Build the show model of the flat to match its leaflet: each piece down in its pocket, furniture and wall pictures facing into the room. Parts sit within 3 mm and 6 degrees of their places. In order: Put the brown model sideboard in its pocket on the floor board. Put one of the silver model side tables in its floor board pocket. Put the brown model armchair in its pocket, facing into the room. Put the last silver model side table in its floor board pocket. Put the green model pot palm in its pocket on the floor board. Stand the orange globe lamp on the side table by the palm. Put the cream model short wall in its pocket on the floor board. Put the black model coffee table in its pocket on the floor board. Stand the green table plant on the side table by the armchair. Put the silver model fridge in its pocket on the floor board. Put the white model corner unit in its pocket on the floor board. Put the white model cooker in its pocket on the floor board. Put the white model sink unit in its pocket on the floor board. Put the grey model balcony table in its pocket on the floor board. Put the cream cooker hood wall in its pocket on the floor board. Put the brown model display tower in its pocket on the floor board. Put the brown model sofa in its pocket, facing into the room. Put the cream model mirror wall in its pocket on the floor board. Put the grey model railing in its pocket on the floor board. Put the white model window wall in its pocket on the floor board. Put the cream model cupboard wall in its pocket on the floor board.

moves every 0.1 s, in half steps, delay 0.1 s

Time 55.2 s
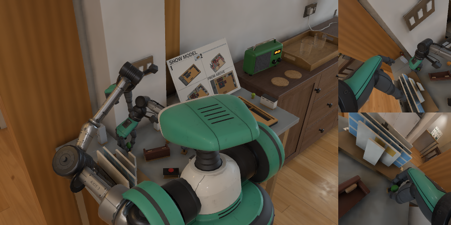C536 R449762542500600501419500441008t515531625i524555625m506552626r490540566l478540559e536725516 L453686515499600500563501422096t515512623i524395624m506394625r490460566l479461560e425682437

Rt501508498i499497499m500497499r500500499l501500499
Rt502513496i498495498m500495497r500500497l501500497
Rt502514496i498494498m499494497
Rt501514496i498493498m499493497r500500497
Rt501513496i499492497r500500497l500500498
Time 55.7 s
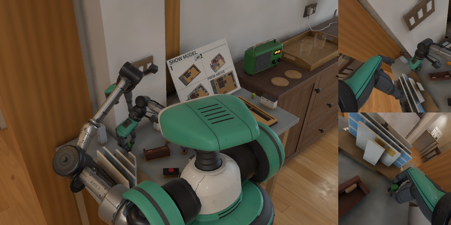C536 R449761542500600501419500441004t516534624i523555625m506551625r490540563l479540557e536725516 L453686515499600500563501422096t515512623i524395624m506394625r490460566l479461560e425682437

Rl500500498
R502498500i498491497m500496498r500500497l500501498
R516482505502502500500
R533466511504506502500m500498499r500501497l500501498
R562458523506512505500
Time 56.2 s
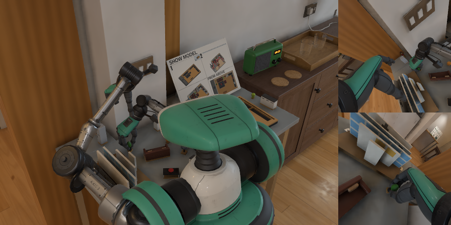C536 R451759543500600502419501442002t516534624i524555626m506548624r490540559l479541554e537726516 L453686515500600500563500422096t515512623i524395624m506394625r490460566l479461560e425682437

R585460531508516505500
R600464537510518505500i498490496m500499499r499501498l500501498
R602470537510518505500
R604478539512518505500
R606484539512518505500r500502499
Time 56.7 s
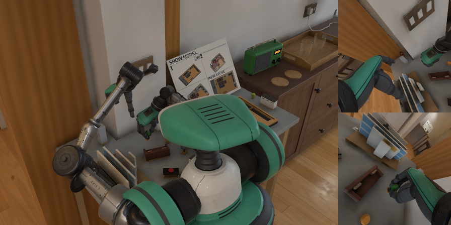C536 R473750552495599511411501454002t516534624i524555626m506549624r490541556l478542551e558731520 L453686515499600500563500422096t515512623i524395624m506394625r490460566l479461560e425682437

R608490539512518503500
R606494539512520503500
R606500539512520503500
R606504539512520503500
R606508539512518501500
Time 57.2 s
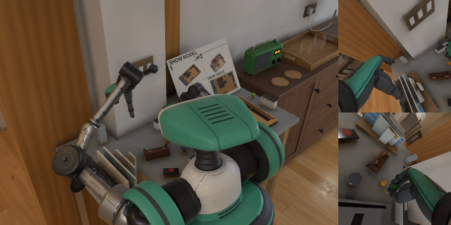C536 R500749563494597523405501470002t515534624i524555626m506549624r490543556l478542551e583733517 L453686515500600500563500422096t515512623i524395624m506394625r490460566l479461560e425682437

R602510537512518501500
R593512534512518501500i497490496m500499500
R583514531512516501500
R566512524510512499500
R548510518506508497500
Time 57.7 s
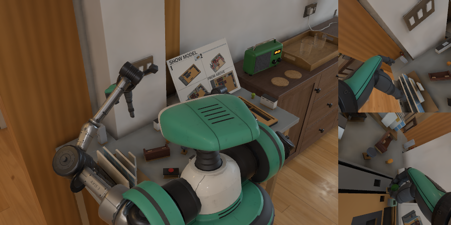C536 R524751572496594534401502485002t515534624i524555626m506548624r490543556l478542551e603731508 L453686515499600500563500422096t515512623i524395624m506394625r490460566l479461560e425682437

R525504510504506498500
R510502503
R502500500500500500500m501500500
hold
hold
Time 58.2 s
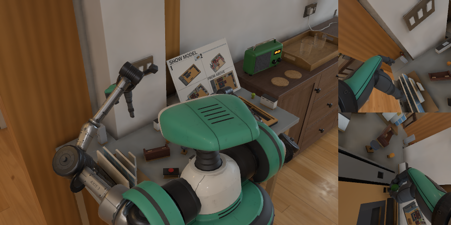C536 R529752574498593536401503488002t516534624i524555626m506549624r490543556l478542551e607731505 L453686515499600500563501422096t515512623i524395624m506394625r490460566l479461560e425682437

R498504500504494500500
R498508500506490499500
R500512500506490499500m500501501
R500512500504492500500
R500512500
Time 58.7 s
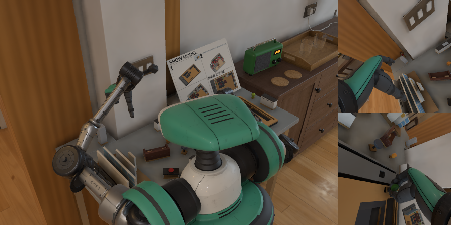C536 R529754575496592539402503482002t516534624i524555626m506549624r490543556l478542551e607732504 L453686515499600500563501422096t515512623i524395624m506394625r490460566l479461560e425682437

R500510498502498500500
R500506496
R499502492498500500500
R500500496490500501500
R500500502480502504500
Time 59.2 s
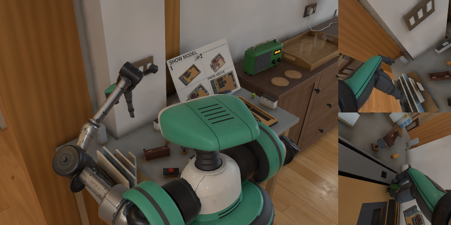C536 R528756574496592539402503481002t516534624i524555626m506548624r490543556l478542551e607732503 L453686515499600500563501422096t515512623i524395624m506394625r490460566l479461560e425682437

R501500506474504504500
R503502506472504504500
R503502506472502504500
R503502506472500504500
R503504506472500504500
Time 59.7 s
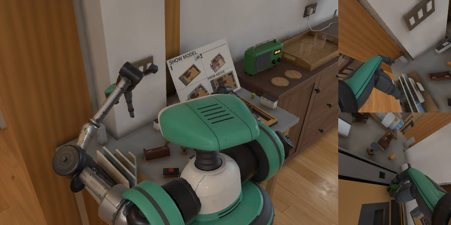C536 R529756576493598519401496483002t516534624i524555626m506549624r490543556l478542551e603731508 L453686515499600500563501422096t515512623i524395624m506394625r490460566l479461560e425682437

R503504506474500504500
R502506504480500504500
R502506502488500501500
R502506500500500500500
R502504498510500497500
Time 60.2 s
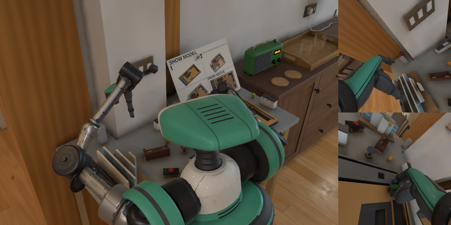C536 R529757577490599504402491484002t515535624i524555626m506549625r490543556l478542551e597730513 L453686515499600500563501422096t515512623i524395624m506394625r490460566l479461560e425682437

R502502498510500497500
hold
hold
Rt501509497i498492497
Rt500503499i499497499
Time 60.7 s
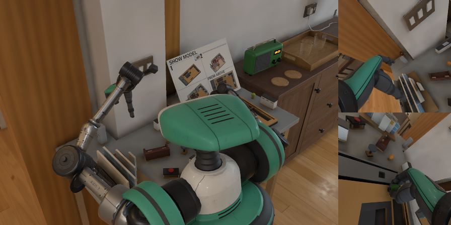C536 R529758577491599509402493484002t515535624i524555626m506549625r490543556l478542551e599730511 L453686515499600500563501422096t515512623i524395624m506394625r490460566l479461560e425682437

Rt500499500i500501500
R500500498t500499500i500501500m500502500
Rt500498500i500502500m500503500
Rt500497500i500502500m500503500
R500500500t500494500i500507499m500509500r500499501l500499501
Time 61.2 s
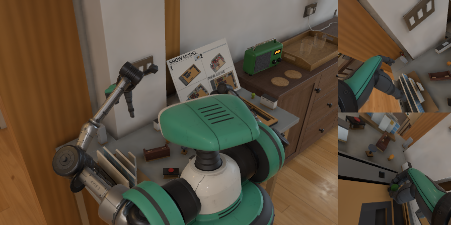C536 R529758577491599509402493484006t515533624i524557626m506551625r490543556l478542551e599730511 L453686515499600500563501422096t515512623i524395624m506394625r490460566l479461560e425682437

Rt500489500i500514499m500520500r500499502
Ri499514499m500521500r500498506l501498505
Rt500495500i500508500m500512500r500499504l501499503
Rt500500501i500501501m500503501r500499503l501499506
Rr500498503
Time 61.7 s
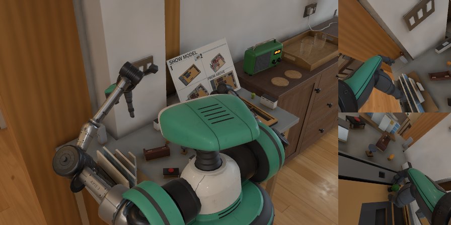C536 R529758577491599509402493484035t515522624i524572625m506572625r490541561l479540555e599730511 L453686515499600500563501422096t515512623i524395624m506394625r490460566l479461560e425682437

R500494500r500498503l500499504
R500474500m500499500r500499503l500500502
R500448500l500500501
R500426500
R500420498r500501501
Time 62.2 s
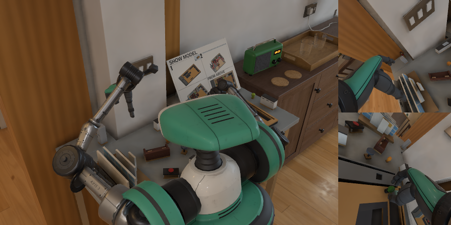C536 R529751577491599509402493484032t515523625i524570626m506571626r490539564l478539559e599729513 L453686515499600500563501422096t515512623i524395624m506394625r490460566l479461560e425682437

R500444498r500501501
Rr500501501
R502498500
hold
hold
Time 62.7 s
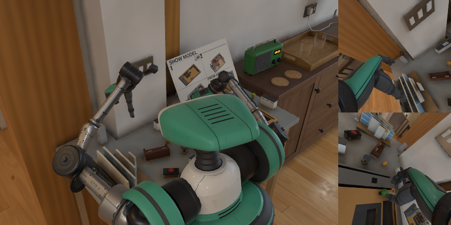C536 R529742577491599509402493484032t515523625i524570626m506571626r490540566l479539559e598725515 L453686515499600500563501422096t515512623i524395624m506394625r490460566l479461560e425682437

R500500500
R490502495500504500500t500496500i500504500m500503500
R471508485498508498500
R445514471496512496500m500503500
R424518460495516494500
R414520453495520494500
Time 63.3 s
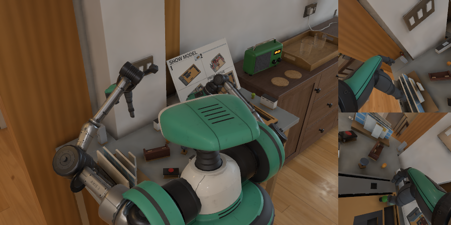C536 R519745572494600507400495492039t515520625i524574626m506574626r490540566l479539559e596728515 L453686515499600500563501422096t515512623i524395624m506394625r490460566l479461560e425682437

R409522452494522497500
R412520454494522497500
R416520457494520497500
R428516462496518496500
R443514469496514498500
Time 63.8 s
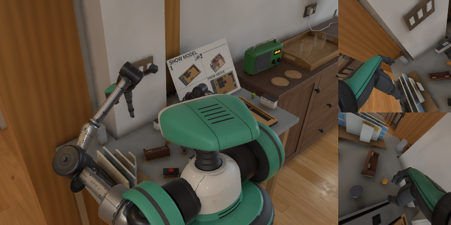C536 R500750561499600502400499509039t515520625i524574626m506574626r490540566l479539559e588732515 L453686515499600500563501422096t515512623i524395624m506394625r490460566l479461560e425682437

R462508479498510498500
R481504490
hold
hold
hold
R502522500500494502500t500507500i500493500m500495500
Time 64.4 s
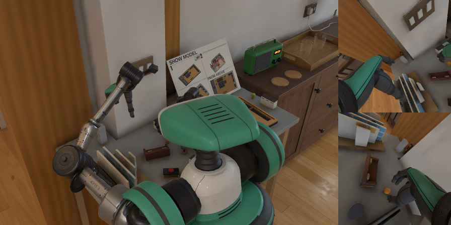C536 R493751557500600501401500514039t515520625i524574626m506574626r490540566l479539559e583734516 L453686515499600500563501422096t515512623i524395624m506394625r490460566l479461560e425682437

R504544500500488502500
R504552500t500507500i500493500m500495500
R502540500t500506500i500493500m500494500
R500524500t500505500i500493500m500494500
Rt500505500i500493500m500494500
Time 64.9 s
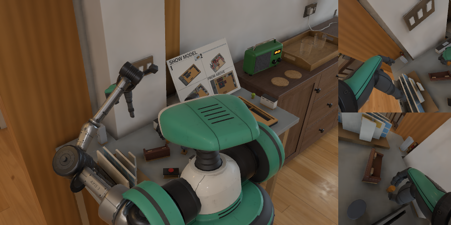C536 R493760557499600501400499509024t515527625i524566626m506568626r490540566l479539559e585736513 L453686515499600500563500422096t515512623i524395624m506394625r490460566l479461560e425682437

Rt500506500i500493500m500494500
Rt500506500i500493500m500494500
Rt500501499i499498499m500497499
Rt501507497i499495498
Rt501514495i498493497m500496497r500500497l500500497
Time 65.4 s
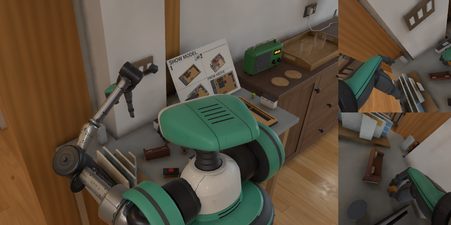C536 R493761557499600501400499509014t515531626i525559627m506561626r490540566l479539559e585736513 L453686515499600500563501422096t515512623i524395624m506394625r490460566l479461560e425682437

Rt502518494i498491497m500494497l501500497
R502496500t502516495r500500497
R506482505500502498500r500500497l501501498
R515466515499506494500l501500498
R533456533501512490500r500500497l500500498
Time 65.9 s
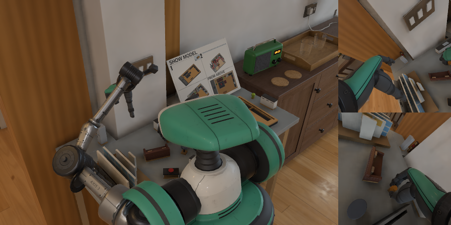C536 R494760557500600501400500510012t515533624i524559626m506561625r490540562l479540556e585736513 L453686515499600500563501422096t515512623i524395624m506394625r490460566l479461560e425682437

R551458550503520484500r500500497l500500498
R562464563502524480500
R564472565500526480500r500501498l500501498
R566478567500526478500
R564482567500524478500
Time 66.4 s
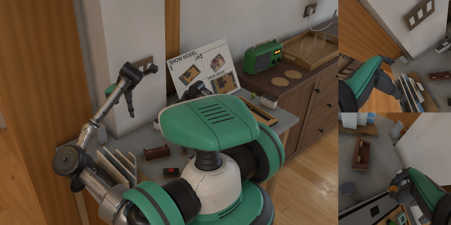C536 R507751570513599501404513526012t515533624i524559626m506561625r491540558l479540553e586728519 L453686515499600500563501422096t515512623i524395624m506394625r490460566l479461560e425682437

R558486561498522480500r499501499l500501499
R551490552499520484500
R542492541499516486500
R531492529499512490500r500501499l500501499
R516494517499506494500
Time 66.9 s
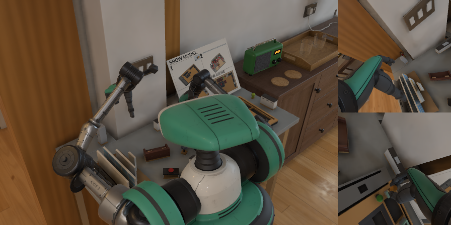C536 R521747585529596495414528543012t515533624i524559626m506561625r490541557l478541552e584722523 L453686515499600500563501422096t515512623i524395624m506394625r490460566l479461560e425682437

hold
R500498500
hold
R500502500
R500510498502504500500
R500520498504506502500
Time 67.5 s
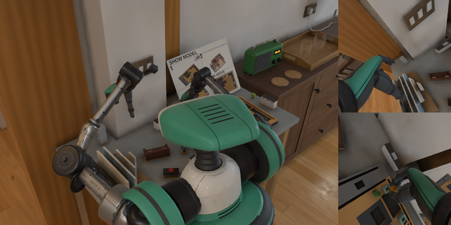C536 R523747587531595494416530545012t515533624i524559626m506561625r490542556l478542551e584720524 L453686515499600500563501422096t515512623i524395624m506394625r490460566l479461560e425682437

R500520498502506502500
R500514500
R494506501
R492502501
R498500500503498510500
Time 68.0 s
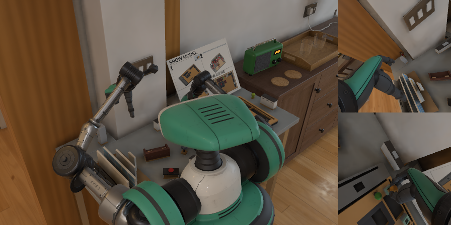C536 R523751587530595495418529549012t515533624i524559626m506561625r490542556l478542551e585722523 L453686515499600500563501422096t515512623i524395624m506394625r490460566l479461560e425682437

R506498497504498520500
R512500497504498526500
R510500497504496526500t503515496m499493497r500501499
R510502499506496526500
R510502497504498526500
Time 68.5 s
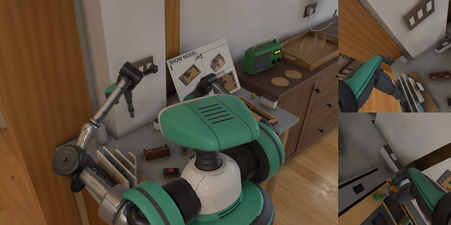C536 R523751587513599498413512547012t515533624i524559626m506560625r490543556l478542551e593725518 L453686515499600500563501422096t515512623i524395624m506394625r490460566l479461560e425682437

R510502497504500526500
R510502499504500526500
R508502499504500520500
R506504499
R502504498500500498500
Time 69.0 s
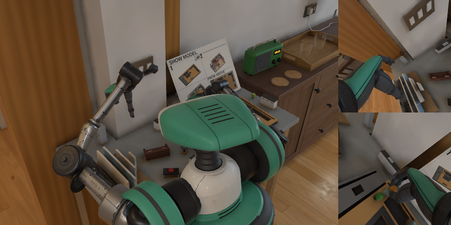C536 R525752587494600502412494547012t515533624i524559626m506560625r490543555l478542551e598729513 L453686515499600500563500422096t515512623i524395624m506394625r490460566l479461560e425682437

R500502500497500488500
R500500500
hold
hold
hold
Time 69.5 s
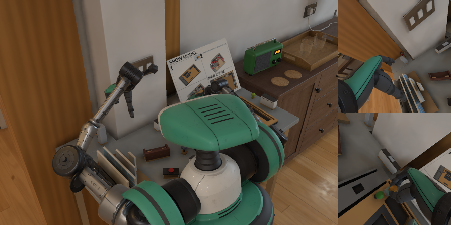C536 R525752586498600500412498547012t515533624i524559626m506560625r490543555l478542551e598728514 L453686515499600500563501422096t515512623i524395624m506394625r490460566l479461560e425682437

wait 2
Rt501507498i499495498m500497499
Rt500499500i500499500m500499500
Ri500501500m500501500
Rt500499500i500502500m500502500
Rt500499500i500503500m500503500
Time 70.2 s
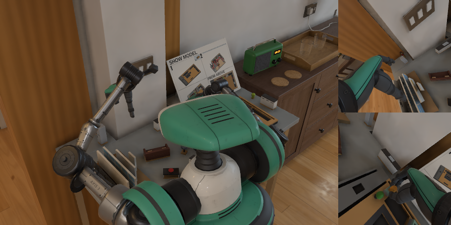C536 R525752586498600500412498547015t515531625i524560626m506561625r490543555l478542551e598728514 L453686515499600500563501422096t515512623i524395624m506394625r490460566l479461560e425682437

Rt500498500i500503500m500503500
Rt500492500i499510500m500508500r500499504l501498502
Rt500494500i500508499m500506500l500499502
Ri500506499r500498507l500499504
Rr500499503l500499503
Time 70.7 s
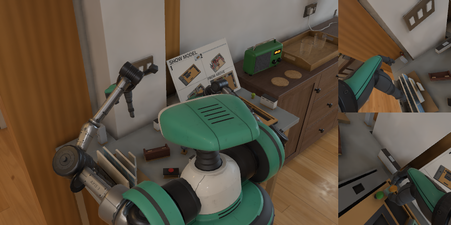C536 R525752586498600500412498547030t515524625i524569626m506569625r490542559l478541553e598728514 L453686515499600500563501422096t515512623i524395624m506394625r490460566l479461560e425682437

Rm501500500r500500502l501498505
Rr500500502
R500490500l501499504
R500474500i500499500r500500502l500500502
R500456500r500500502
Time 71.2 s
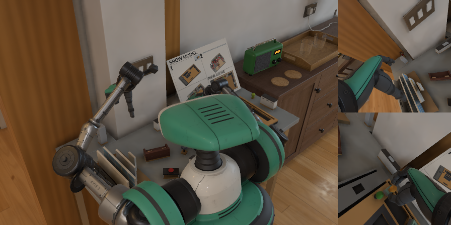C536 R525751587498600500412498547031t515524625i524570625m507569625r490541564l479539559e598728514 L453686515499600500563501422096t515512623i524395624m506394625r490460566l479461560e425682437

R500444498
R500450498
R500472500r500499501
hold
hold
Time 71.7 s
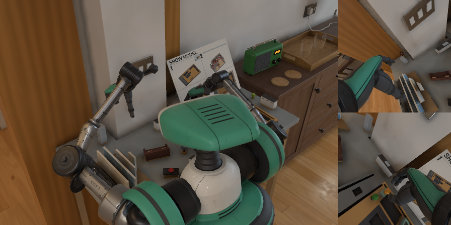C536 R525741587498600500412498547030t515524625i524569625m507569625r490540566l479539559e597724517 L453686515499600500563501422096t515512623i524395624m506394625r490460566l479461560e425682437

hold
R484498481500514500500t500506500i500496500m500495500 L483508485500506500500e480498476
R464496461500528498500 L463518471500510500500e459498447
R444496439500544498500t500506500i500495500m500495500e497522488 L442528455500516500500e443502419
R431494428502554500500t500502499i500499500m500499500 L429536444500520498500e441518405
R425498420500560500500t501507498i499497499m500497499r500500499l500500499 L422540439500524498500e447534400
